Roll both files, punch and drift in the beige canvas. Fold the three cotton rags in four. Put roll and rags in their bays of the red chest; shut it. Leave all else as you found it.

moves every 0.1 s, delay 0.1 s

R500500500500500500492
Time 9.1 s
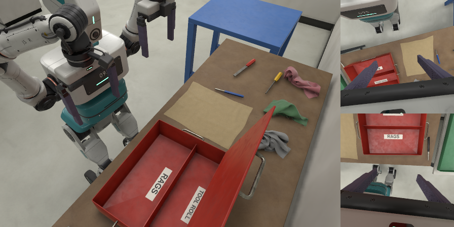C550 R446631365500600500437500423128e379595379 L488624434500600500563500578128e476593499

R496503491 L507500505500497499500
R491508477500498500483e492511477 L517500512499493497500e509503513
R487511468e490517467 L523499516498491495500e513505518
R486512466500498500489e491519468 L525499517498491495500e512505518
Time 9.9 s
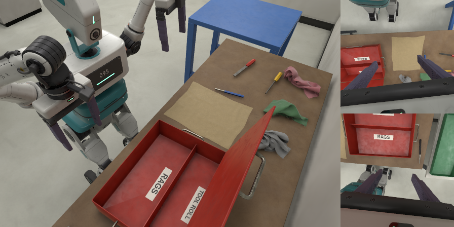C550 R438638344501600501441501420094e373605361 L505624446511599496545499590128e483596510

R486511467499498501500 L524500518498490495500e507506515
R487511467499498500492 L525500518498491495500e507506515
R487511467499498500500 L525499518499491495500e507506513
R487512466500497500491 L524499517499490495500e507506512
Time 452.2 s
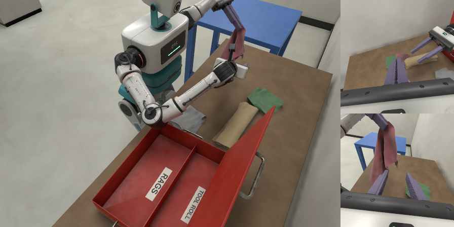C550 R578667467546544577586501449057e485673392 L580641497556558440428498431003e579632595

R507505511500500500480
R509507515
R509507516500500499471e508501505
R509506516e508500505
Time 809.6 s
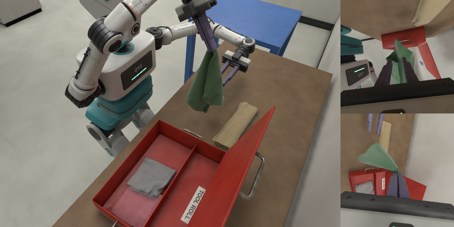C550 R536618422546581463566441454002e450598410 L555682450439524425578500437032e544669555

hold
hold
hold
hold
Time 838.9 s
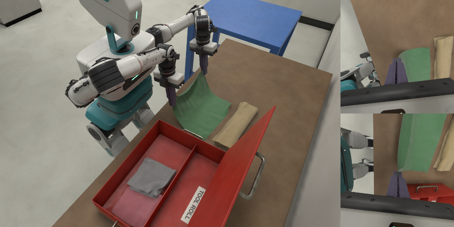C550 R502700432512599491580485442002e454612378 L543700488513599491579484440002e537659564

R487507509502500503500 L486508509503500503500
R488506508502500502500e500498502 L488506508502500503500
R489505507502500502500 L489504507501500503500
R491504506501500502500 L491503506501500502500
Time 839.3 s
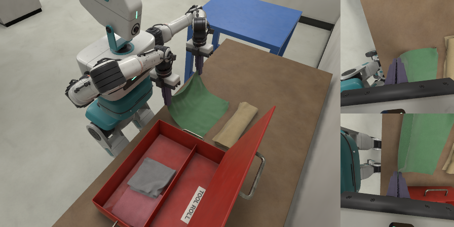C550 R497702436509599494580489442002e455612378 L538703492509599494579489440002e535660567

R495502504 L495502504501500501500
hold
hold
R500500499
hold
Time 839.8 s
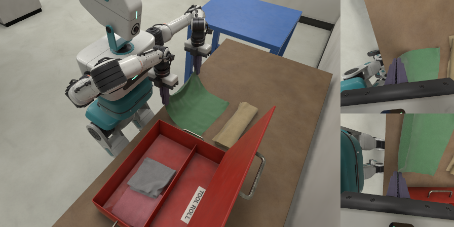C550 R494704438507600495581491442002e455612379 L535703493507600495580491440002e534660568

hold
hold
R506500496501501502500 L508498494501501501500
R512500491502502503500 L516496489502502503500
R517500488503503503500 L521495485503502503500e516493481
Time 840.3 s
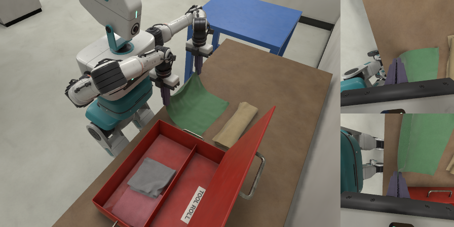C550 R496703436505600496580493441002e455613378 L538703492506600496579493439002e535660567

R518499487503503503500 L522494484503502503500
R519499486502503503500 L523494483502502502500
R519500485502503503500 L524497482502502503500
R519502486503502503500e505510495 L524501482503501503500
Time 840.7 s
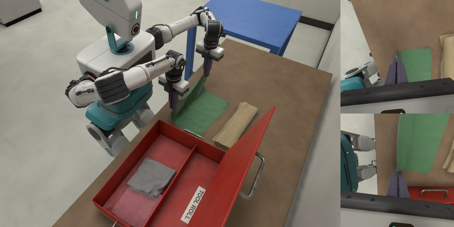C550 R504703430500600499578499437002e458618374 L548700484500600500577499436002e543657557

R519504485504500504500e506512495 L523504482504500504500
R519506485504500505500 L521506482504500504500
R517508486504500505500 L520509483504500505500e510494476
R515509488504500504500 L517510486504500504500e508492477
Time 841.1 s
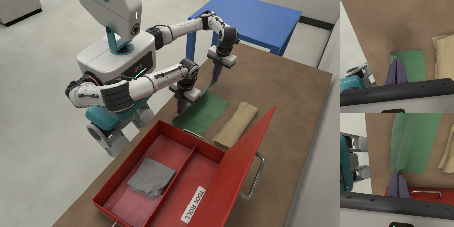C550 R513705424493600506577509436002e461624372 L557703476493600506576509436002e549657545

R513509489503500504500 L515510488503500504500e507497479
R511511491503500504500 L513512489503500504500e506500481
R510512492504500504500 L512514490504500504500e505498481
R509512493504500504500 L510514491504500504500e504495481
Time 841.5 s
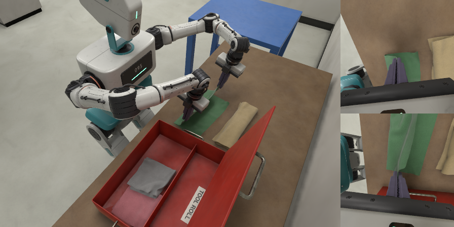C550 R518710419486598511576518437002e465631371 L564708471486598512575519437002e552655535

R507513493503500504500 L509515492503500504500
R507515494503500504500 L509517493503500504500
R507516494504500505500 L508519494504500504500
R507518495504500505500 L508520494504500504500
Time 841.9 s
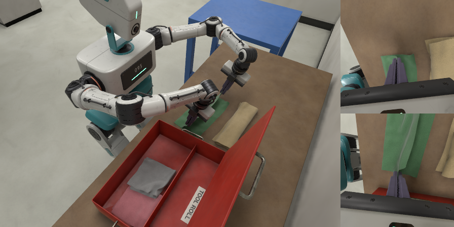C550 R521716416479596517574527439002e469638370 L568715468479596517574527438002e554655526

R506518495503500504500 L507521494504500504500
R505515496503500504500 L506518495504500504500
R504512497503500504500 L504514497503500504500
R502507499502500502500 L502508499502500502500
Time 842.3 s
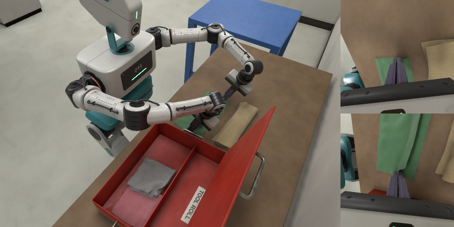C550 R524723414472593523572536441002e473647372 L571723465472593523572536440002e556659517

hold
hold
hold
hold
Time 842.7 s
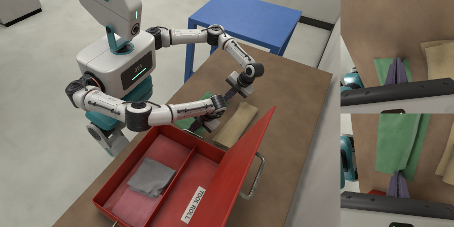C550 R524724414471593524572537441002e474649372 L571724465472593524571537441002e556660515

R500500500500500500506 L500500499500500501510
L500500499500500501507
R501501500
hold
hold
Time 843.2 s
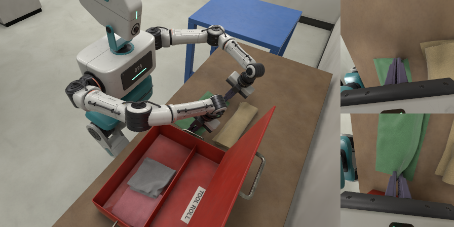C550 R524724414471593524572537441006e474649372 L571724465471593524571538441005e556660515

hold
R500500500500500500508 L500501500500500500507
hold
hold
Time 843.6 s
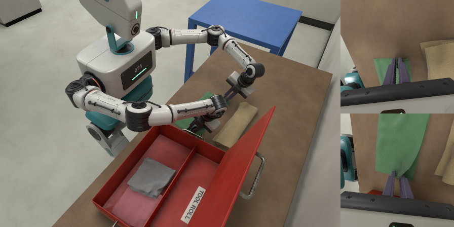C550 R524725414471593524572537441014e474649373 L571725465471593524571538441008e556660515

R500501500
R500501500500500500508 L500500500500500500507
hold
R500500499 L501501500
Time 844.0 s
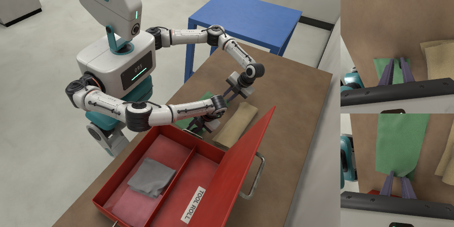C550 R524725414471593524572537441022e474650373 L571725465471593524571538441022e556660515

hold
R502498498 L501499499
R505494496 L503495497
R509489493 L506491494e499491491
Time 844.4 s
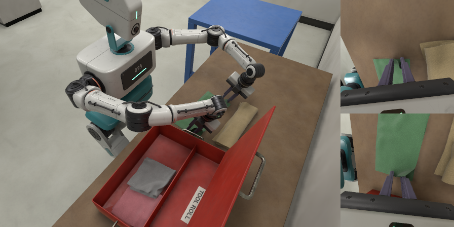C550 R525724413471593524572537441022e474650373 L572725465471593524571538441022e556660514

R512485491e505495510 L509488492e499486487
R512483491e505494511 L509486493e498487487
R510483492500500500500 L507486495
R506485496499504499503 L505487496498504499503
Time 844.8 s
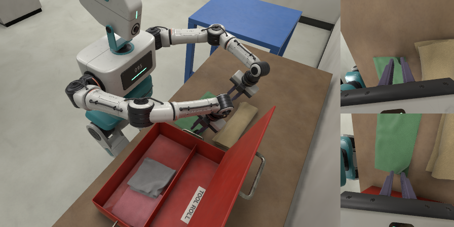C550 R529718410471593524572537441022e476648376 L575720462471593524571538441022e555656509

R503488501496510498500 L502489496496511498500
R500491507494514497505 L499491496494515498506
R499492512493515497500 L497491494494516498500
R499492516493515497503e492480500 L496491492494516498503
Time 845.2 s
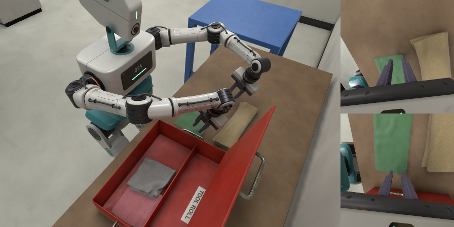C550 R531713410477595522564532430027e474644376 L576715460476594523563533429028e555653510

R498492519494515497500e493479503 L495492491494516498500
R497492522494515497503e494481505 L494492490494516499503
R497493523494515497500e495481508 L493492489493516499500
R497493523494515496503 L493492488493516498500
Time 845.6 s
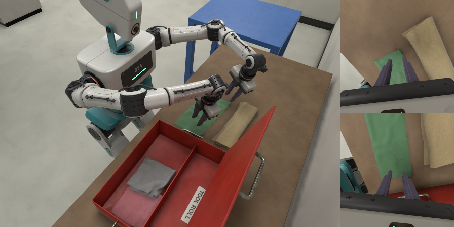C550 R530709418486598516547521414033e471635377 L574711456484597519544524413034e555651512

R497494523494515496500 L493493488494516498500
R496495522494515497503 L493494489494516499505
R497495520494515497500 L494494490494516499500e499496505
R498495517494515497503 L495495491493516498503e499496507
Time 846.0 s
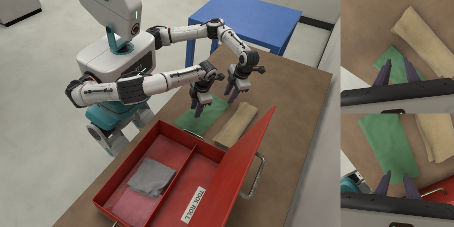C550 R528707428495599509527510404039e470626383 L571708451490599512521514403039e555650513

R498496513494515497500 L495496492493516498500
R499498509496511498500e498487516 L497497495495512499500
R499499503498505499500e499493508
L500500499
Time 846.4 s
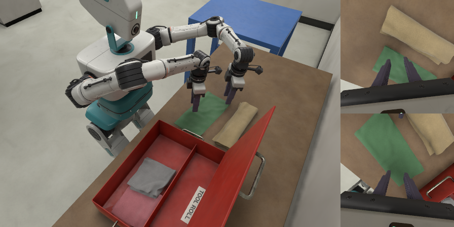C550 R528705434500600500506500400042e469620391 L569706448495600505499505400042e554649516

R500500500
hold
Re502506495
Re506517486
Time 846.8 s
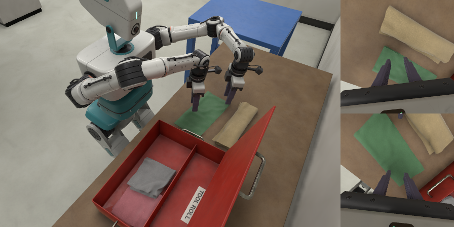C550 R528705435500600500505500400042e469620391 L569706447495600505498505400042e554649516

Re509526481
R500500500e511530482
Re511531485
Re510533488
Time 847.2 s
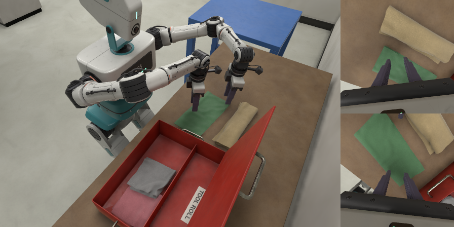C550 R528705435500600500505500400042e473630384 L569706447495600505498505400042e554649516

Re510535491
Re510535494
Re509534497 L499500499500501500500
R501504504500506499500 L496504497501506503500
